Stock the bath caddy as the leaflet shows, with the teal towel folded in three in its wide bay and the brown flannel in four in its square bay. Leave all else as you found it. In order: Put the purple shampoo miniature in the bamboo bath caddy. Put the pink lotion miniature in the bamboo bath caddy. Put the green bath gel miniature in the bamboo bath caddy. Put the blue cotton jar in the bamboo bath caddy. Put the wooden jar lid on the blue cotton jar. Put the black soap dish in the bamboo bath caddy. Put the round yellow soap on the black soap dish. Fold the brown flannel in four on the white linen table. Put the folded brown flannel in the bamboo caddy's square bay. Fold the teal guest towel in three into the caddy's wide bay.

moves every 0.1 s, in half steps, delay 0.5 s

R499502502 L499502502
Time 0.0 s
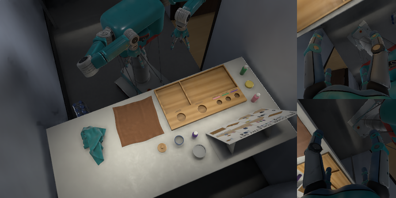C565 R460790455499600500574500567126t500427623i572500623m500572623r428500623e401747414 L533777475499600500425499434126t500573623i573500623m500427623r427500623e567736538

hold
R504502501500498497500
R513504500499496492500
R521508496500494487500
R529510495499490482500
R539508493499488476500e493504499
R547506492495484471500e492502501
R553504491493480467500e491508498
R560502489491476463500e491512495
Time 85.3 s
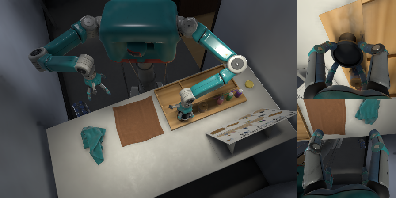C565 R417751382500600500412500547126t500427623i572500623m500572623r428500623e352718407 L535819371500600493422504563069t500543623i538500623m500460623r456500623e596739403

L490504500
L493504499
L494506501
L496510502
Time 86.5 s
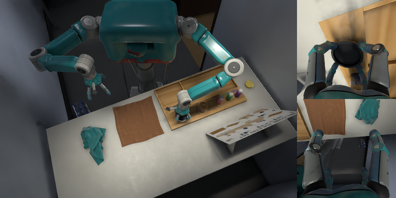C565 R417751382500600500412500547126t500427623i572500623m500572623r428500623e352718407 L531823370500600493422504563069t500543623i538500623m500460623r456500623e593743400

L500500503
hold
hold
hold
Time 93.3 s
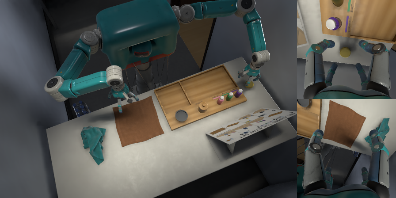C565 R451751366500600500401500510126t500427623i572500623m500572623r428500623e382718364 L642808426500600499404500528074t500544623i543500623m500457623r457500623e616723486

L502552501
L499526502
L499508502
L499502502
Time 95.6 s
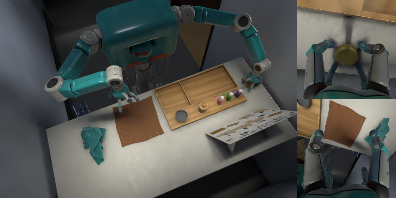C565 R452751366500600500401500510126t500427623i572500623m500572623r428500623e382718364 L652836430500600500404500528070t500542623i542500623m500458623r458500623e615742477

Lt500495500i495500500m500505500r506500500
Lt500499500i495500500m500502500r501500500
Lt500497499i496500499m500505499r505500498
Lt500493498i489500497m500512497r512500496
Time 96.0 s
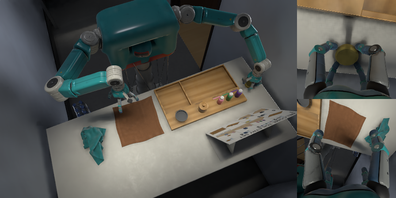C565 R452751366500600500401500510126t500427623i572500623m500572623r428500623e382718364 L652837430500600500404500528057t500535623i536500623m500464623r464500624e615742477

Lt500488496i484500494m500518494r518500494
Lt500488496i483500494m500518494r518500494
hold
hold
L499484502
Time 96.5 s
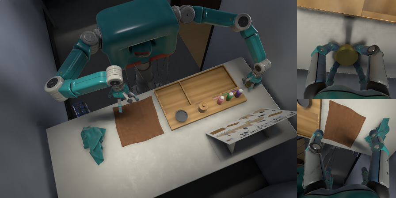C565 R452751366500600500401500510126t500427623i572500623m500572623r428500623e382718364 L652837430500600500404500528053t500533623i533500623m500466623r467500623e615742477

L499464502
L500438503
L498420503
L488412498
L478416493
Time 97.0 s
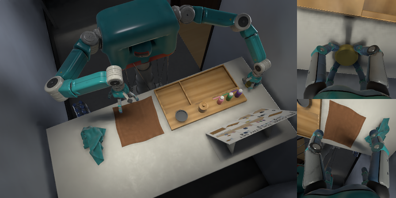C565 R452751366500600500401500510126t500427623i572500623m500572623r428500623e382718364 L652836430500600500404500528051t500532623i532500623m500468623r468500623e615741477

L458430482
L438446471502500501500
L425464466
L415480463
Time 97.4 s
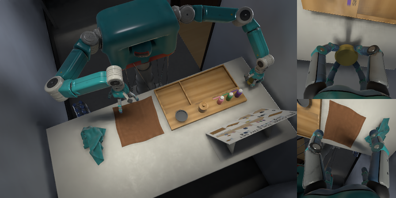C565 R452751366500600500401500510126t500427623i572500623m500572623r428500623e382718364 L651821430501600500404501528051t500532623i532500623m500468623r468500623e616730483

L411492460
L410500459
L411502458
L410502459e499504463
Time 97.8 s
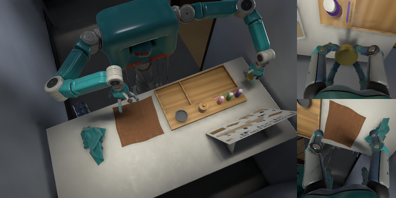C565 R452751366500600500401500510126t500427623i572500623m500572623r428500623e382718364 L641807425501600500404501528051t500532623i532500623m500468623r468500623e616722486

L408502458
L408502458502500501500
L411502460
L420500462
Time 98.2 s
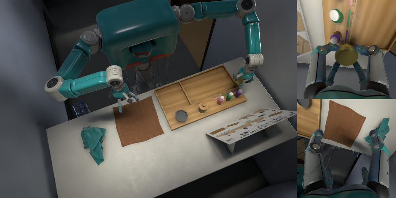C565 R452751366500600500401500510126t500427623i572500623m500572623r428500623e382718364 L624805417501600500404501528051t500532623i532500623m500468623r468500623e616723483

L438500471
L458500482
L479502494
hold
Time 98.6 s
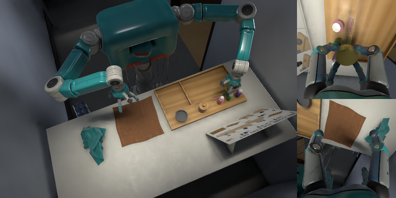C565 R451751366500600500401500510126t500427623i572500623m500572623r428500623e382718364 L601805406500600500404500528051t500532623i532500623m500468623r468500623e615726471

L499502502500502500500
hold
B500500499
B498500491
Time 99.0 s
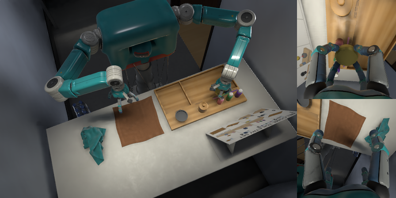C565 R451751366500600500401500510126t500427623i572500623m500572623r428500623e382718364 L590805400500600500404500528051t500532623i532500623m500468623r468500623e614728465

B494500477
R496500505 B490500460
R495500506 L498498503 B486499448
L497500500 B484497438
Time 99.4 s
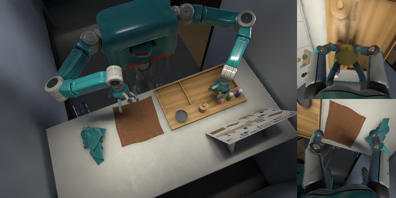C565 R452751366500600500401500510126t500427623i572500623m500572623r428500623e382718364 L589805400500600500404500529051t500532623i532500623m500468623r468500623e614729464

R500502500 B483496430
B483495424
B484493424
L500500500 B486491429
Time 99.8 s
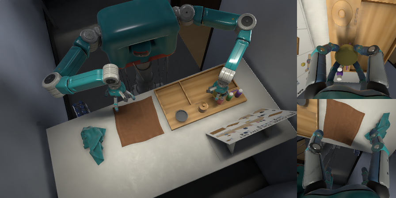C565 R445751370500600500401500516126t500427623i572500623m500572623r428500623e375718372 L585805395500600500406500535051t500532623i532500623m500468623r468500623e613728458

B489489438
L500502500 B493488452
hold
hold
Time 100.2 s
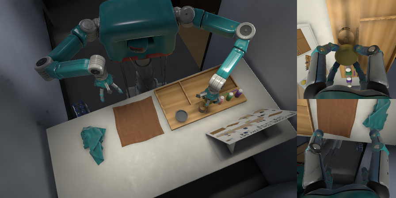C565 R429751383500600500405500532126t500427623i572500623m500572623r428500623e360718396 L571805385500600500413500549051t500532623i532500623m500468623r468500623e609729442

L502502501
R503502502
L503500505
hold
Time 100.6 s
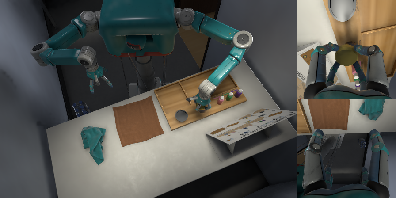C565 R417751395500600500411500545126t500427623i572500623m500572623r428500623e350718418 L558805377500600500421500561051t500532623i532500623m500468623r468500623e603729426

hold
hold
Li484501494m499517494r517501495
hold
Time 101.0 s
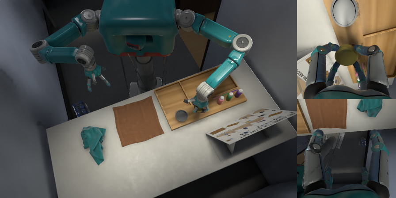C565 R416751395500600500412500547126t500427623i572500623m500572623r428500623e350718419 L556805375500600500422500563051t500532623i532500623m500468623r468500623e603728425

L496502502 B500500500
L486510499
L468518498
L449532490i484501495m499517494r517501495
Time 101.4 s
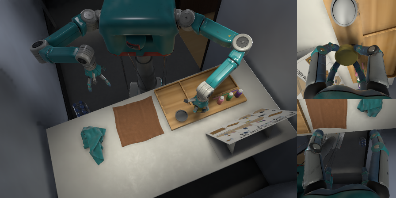C565 R416751395500600500412500547126t500427623i572500623m500572623r428500623e350718419 L556805375500600500422500563051t500532623i532500623m500468623r468500623e603729425

L430542485i484501495m499517494r517501495
R500502500 L423544487498500499500i484501495m499517494r517501495
L426540490i484501495m499517495r517501495
L443532491i484501495m499517495r517501495
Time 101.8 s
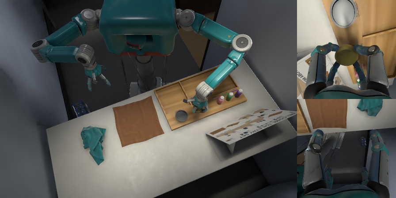C565 R416751397500600500412500547126t500427623i572500623m500572623r428500623e350718420 L554806375500600500422500563050t500532623i532500622m500468623r468500623e601730423

R502502501 L464522494i484501495m499517494r517501495
L483510499i484501495m499517494r517501495
Li484501495m499517494r517501495
Li484501495m499517494r517501495
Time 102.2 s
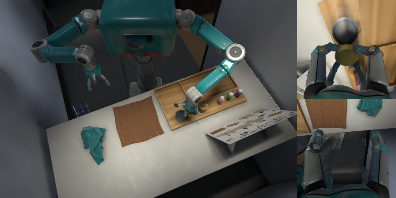C565 R416751396500600500412500547126t500427623i572500623m500572623r428500623e350718420 L541814372500600500422500563050t500532623i532500622m500468623r468500623e594737415

Li484501495m499517495r517501495
L500502500i484501495m499517495r517501495
L500506500i484501495m499517495r517501495
R498500503 L499510502i484501495m499517494r517501495
